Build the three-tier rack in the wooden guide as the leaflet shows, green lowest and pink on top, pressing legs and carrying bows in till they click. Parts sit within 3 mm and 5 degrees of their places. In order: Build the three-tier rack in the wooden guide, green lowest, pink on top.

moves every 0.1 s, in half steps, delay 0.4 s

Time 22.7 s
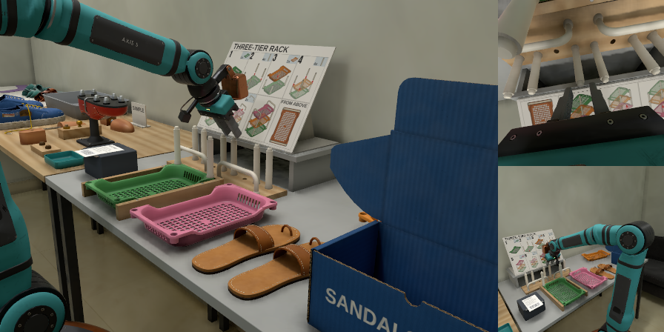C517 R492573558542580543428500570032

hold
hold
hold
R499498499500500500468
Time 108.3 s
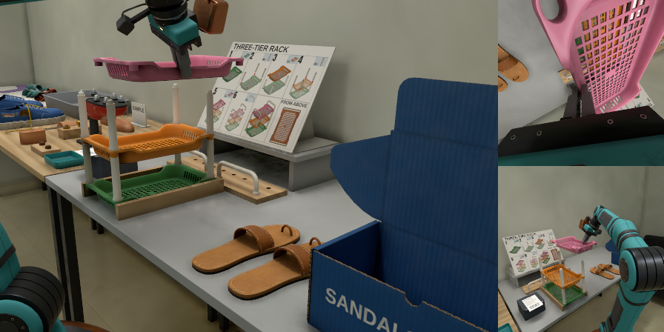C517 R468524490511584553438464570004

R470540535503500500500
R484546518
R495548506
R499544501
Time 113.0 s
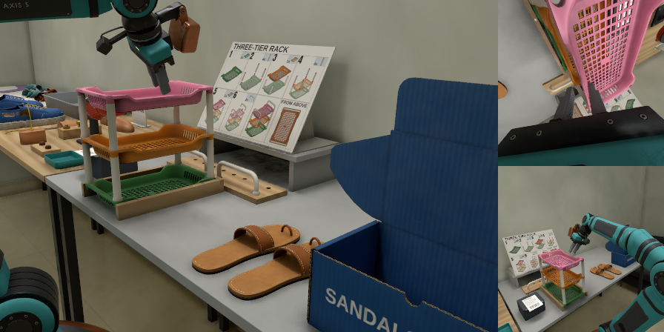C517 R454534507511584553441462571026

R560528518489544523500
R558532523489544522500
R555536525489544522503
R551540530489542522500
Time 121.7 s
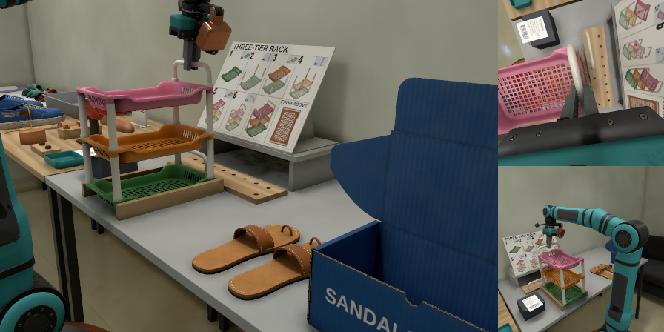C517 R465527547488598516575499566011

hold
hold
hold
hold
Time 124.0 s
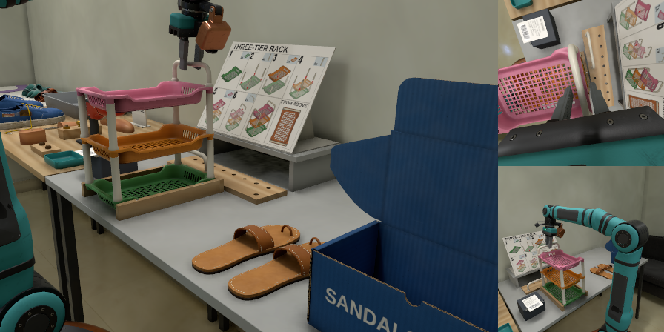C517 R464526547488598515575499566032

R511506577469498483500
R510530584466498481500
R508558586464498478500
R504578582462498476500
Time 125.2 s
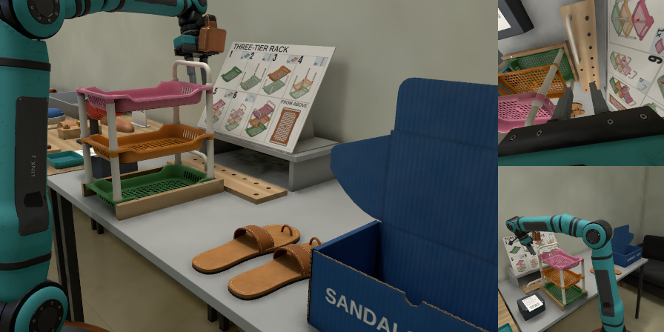C517 R467543577516593467574511566032

R485600471484498491500
R487576475490500494500
R492546482
hold
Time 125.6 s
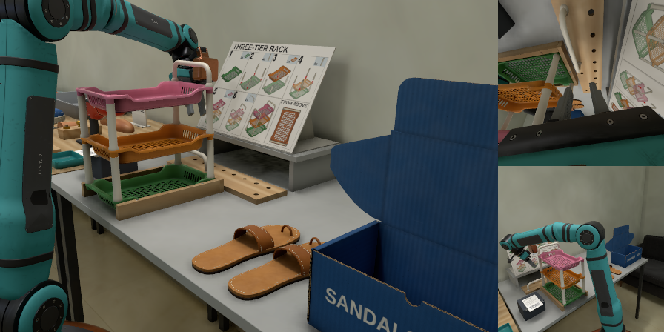C517 R465564577525584452575515565032

hold
hold
hold
hold
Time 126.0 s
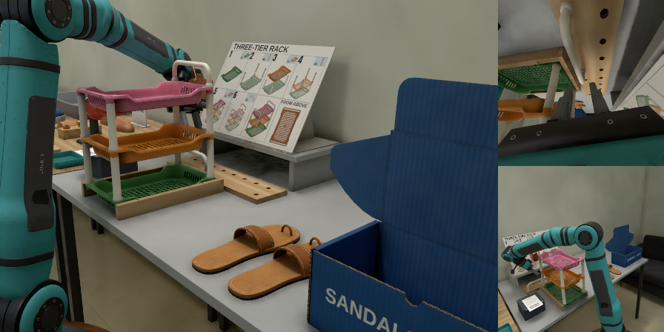C517 R463577573529580447575516564032

hold
R497516497
R495536496
R494554492
R494558492
R492552491
R492544493
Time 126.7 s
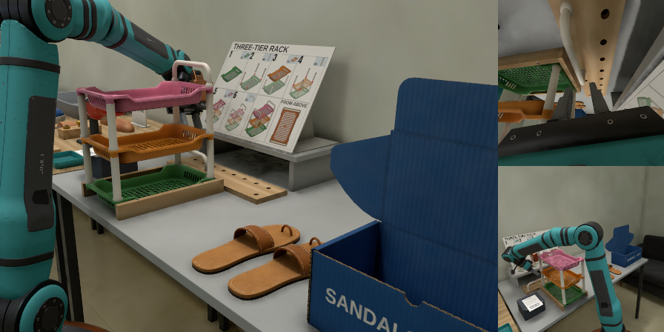C517 R463578573529580447575516564032

R494526495
R498512496
hold
hold
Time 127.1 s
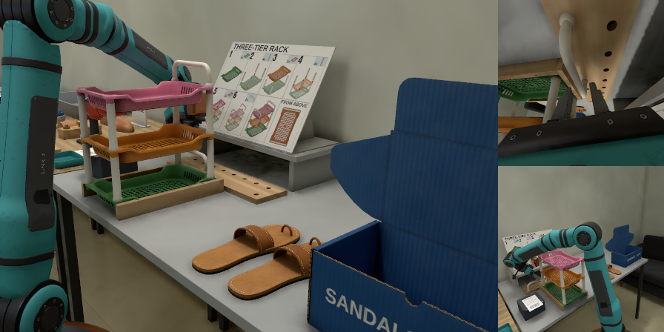C517 R462587572529580447575516564032

R498498499501500498468
hold
hold
hold
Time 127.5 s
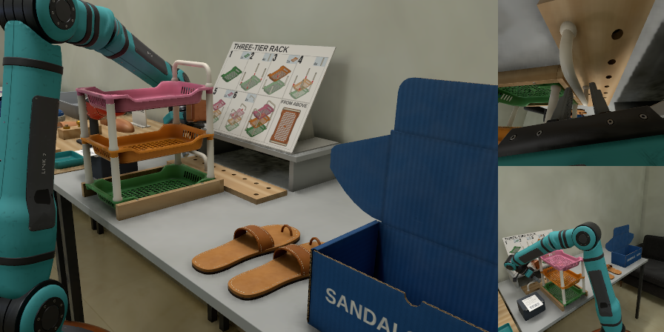C517 R462591572529580447575516564032

hold
R500496497
hold
hold
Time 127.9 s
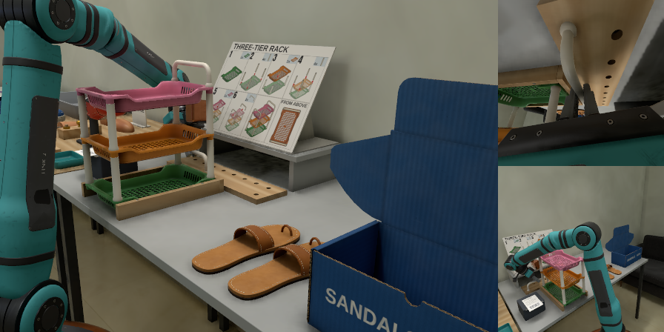C517 R461591572529580447575515564011

hold
R500490497
R500482497
R500472497
R498464499500498500500
R495446503500488500500
R489430509500476500500
R484410515500458500500
R478398520500444500500
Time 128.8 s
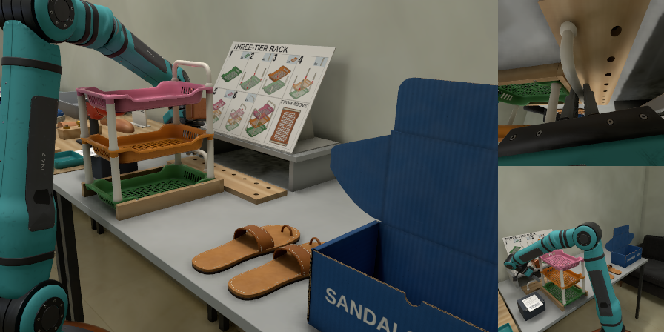C517 R462589572529580447575515564011

R471392522500432500500
R465388520500424500500
R458384512500418500500
R453382503502416499500
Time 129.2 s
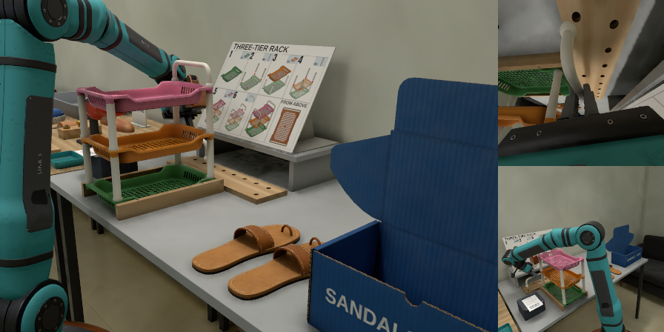C517 R460579573535580451567516572011

R449382488502416499500
R444384475502416500500
R442386463502416500500
R439388452502416500500
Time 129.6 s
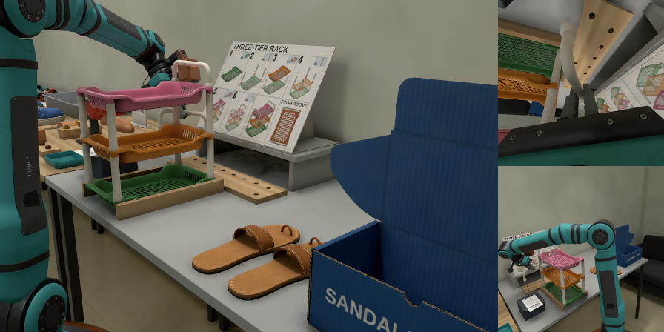C517 R455561577551580468532516593011

R440392444502416500500
R441398436502418501500
R442406431502418501500
R444416425502418501500
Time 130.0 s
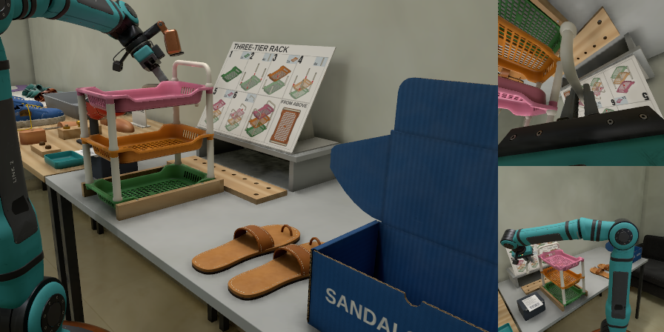C517 R446542574560580496485516598011

R447430417502416501500
R450446410500416500500
R454464403500416500500
R459480398500418500500
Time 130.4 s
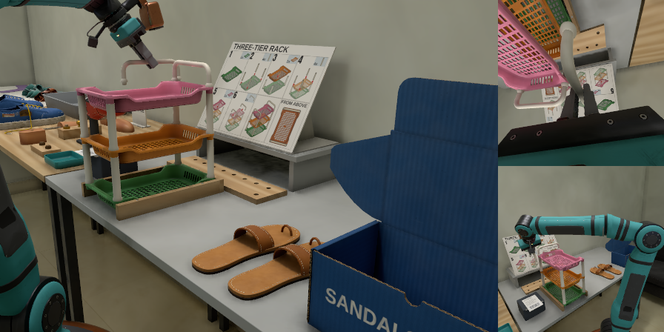C517 R437525565555580524442516580011

R463494400501422502500
R468502405501428502500
R471508412500434500500
R475510419500440500500
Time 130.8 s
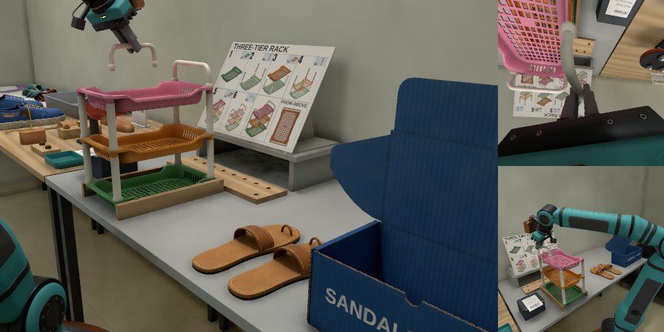C517 R428516551538580547412516544011

R477514423500442500500
R480516425500442500500
R480516425498442500500
R481516426498442500500
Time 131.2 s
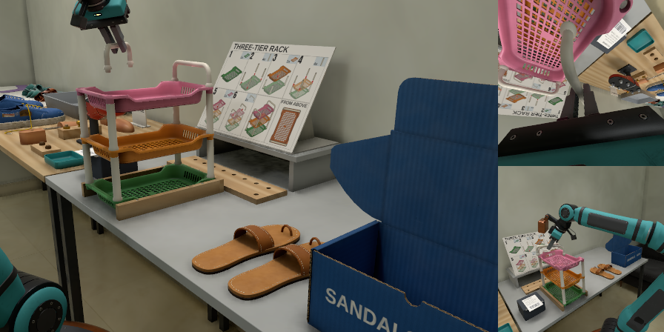C517 R423516534515580558401515504011

R481518425498442499500
R482518426498442499500
R485518437497450501500
R489516452497460501500
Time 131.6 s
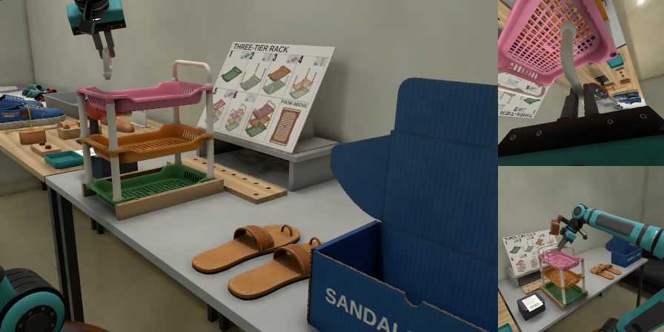C517 R420518521495579561406516471011

R495510469496476502500
hold
hold
hold
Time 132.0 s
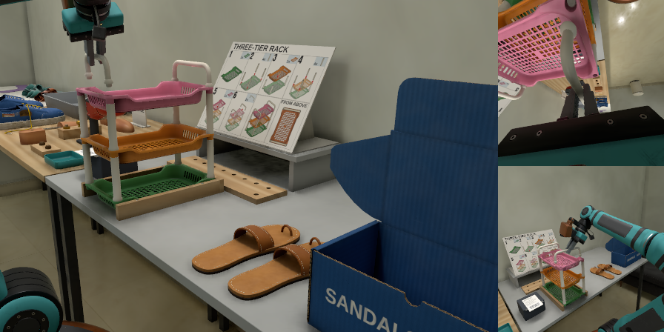C517 R416521510477579557420517443011

R500500500500498500500
hold
hold
hold
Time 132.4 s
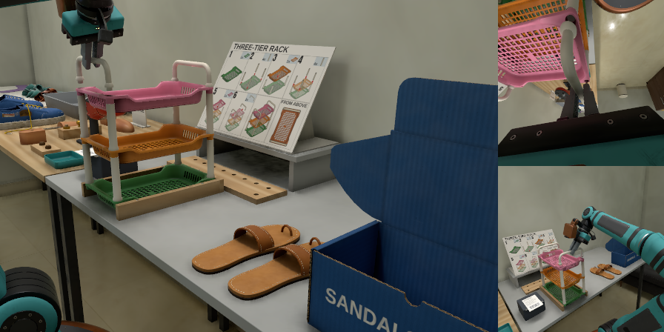C517 R416522506471580553426516435011

hold
hold
R503502500
R504502501
hold
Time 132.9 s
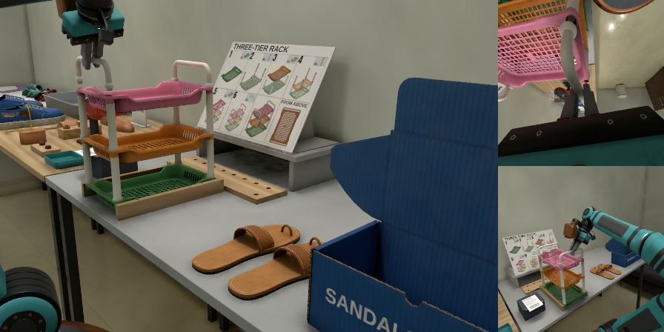C517 R415522506470580553426516434011

R501500501
hold
R500500500
hold
hold
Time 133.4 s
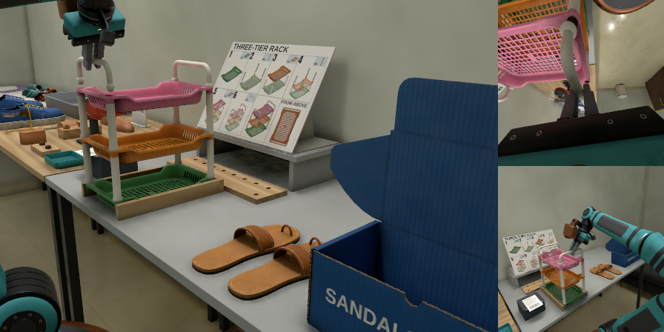C517 R416523506470580553426516434011

R500500500499500501500
R499500499
R497502500497500503500
R497504500497500503500
R499508499
R500512500
R500516500
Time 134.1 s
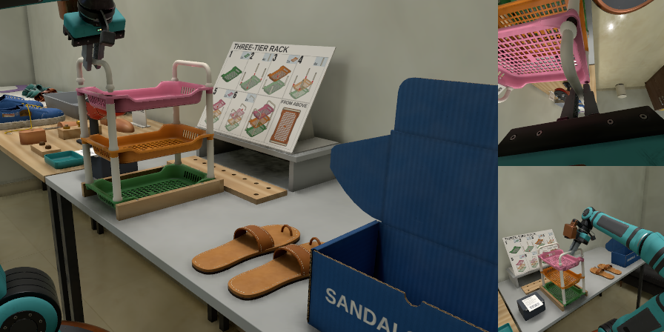C517 R416523506470580552426515434011

R500518500
R499522501
R500526503
R500524503
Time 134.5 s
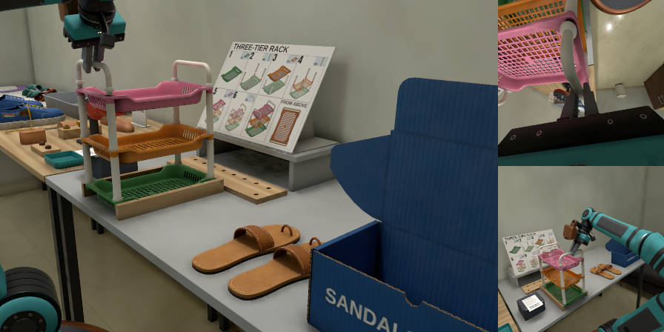C517 R415524506469580551426513434011

R502526504
R500526506
R500522506
R500510503
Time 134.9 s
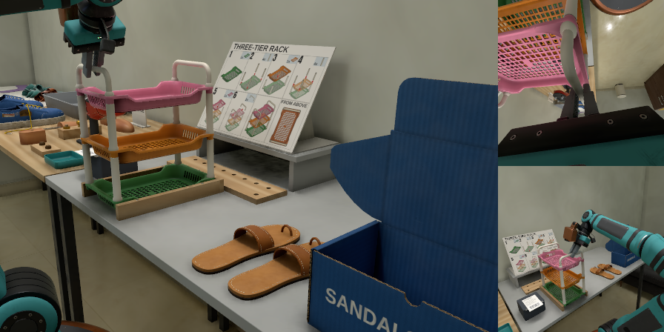C517 R415527506469580552426514434011

R500502500
R500500500
hold
hold
R499500499497500500521
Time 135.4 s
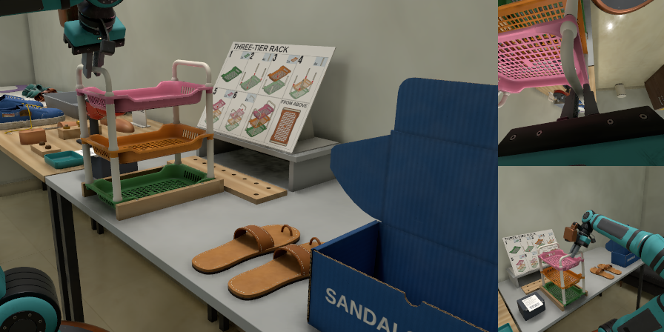C517 R415527506469579552426514434011

hold
hold
hold
hold
hold
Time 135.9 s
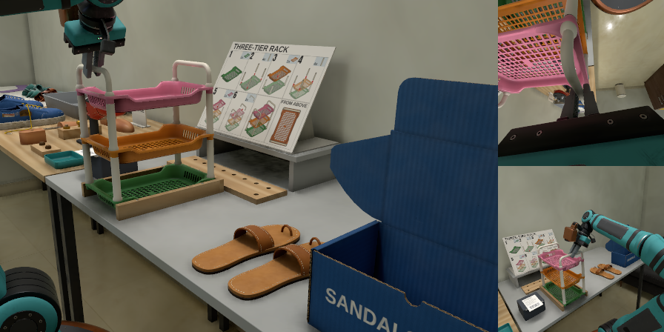C517 R415527506469580552426514434017

R499474499
R497448495500500500510
R498410490
R502386483500500500519
R509372478
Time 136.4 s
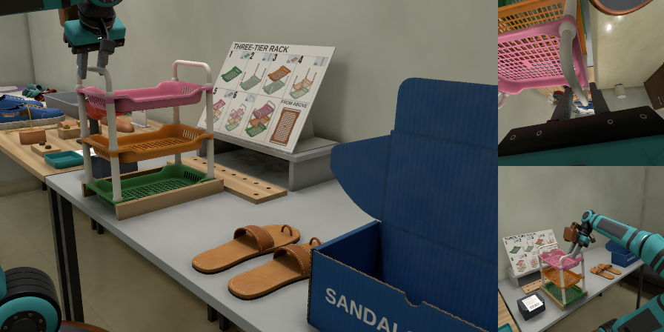C517 R415527506469580551426513434032

R514374475500500500508
R514394475
R512420481
R508452488
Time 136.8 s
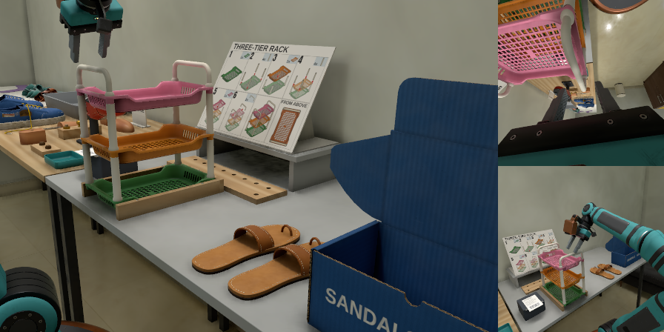C517 R415515504469580551426513434062

hold
R501492499
hold
hold
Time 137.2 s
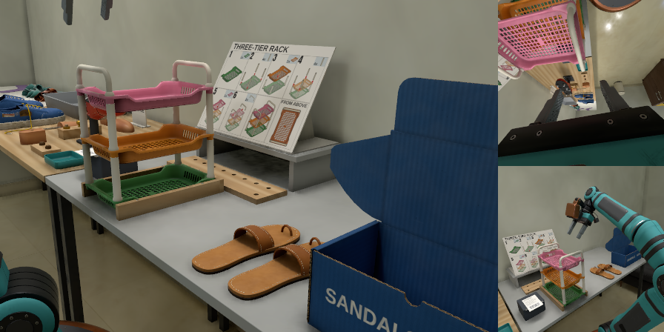C517 R417497500469580551426514434070

hold
hold
hold
hold
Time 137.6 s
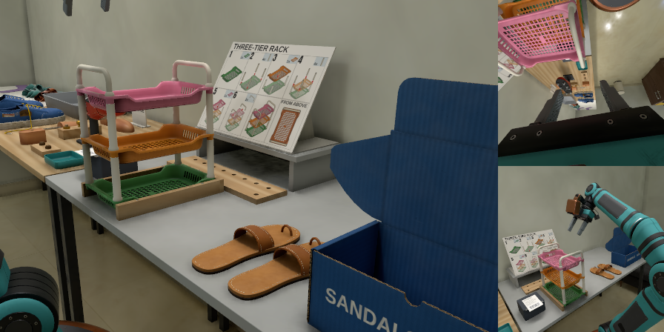C517 R418494500469580551426513434070

hold
hold
hold
hold
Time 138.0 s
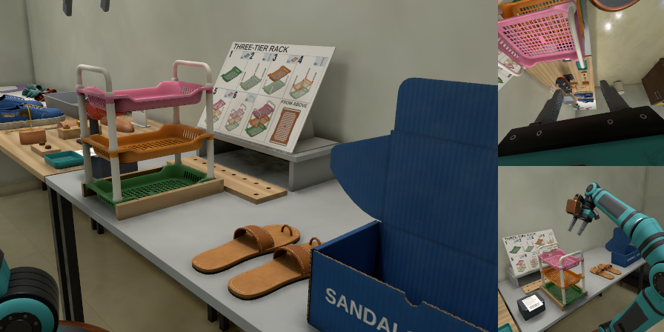C517 R418494500469580551426513434070

hold
hold
hold
hold
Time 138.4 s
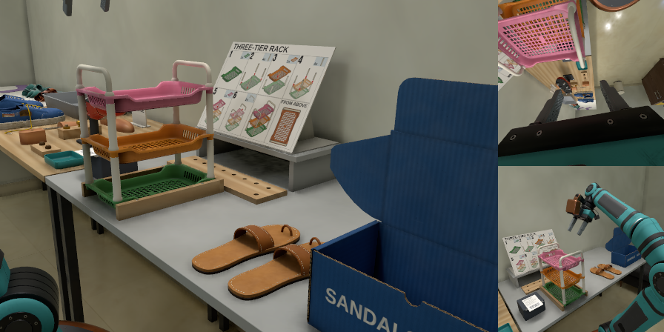C517 R418494500469580551426513434070

done
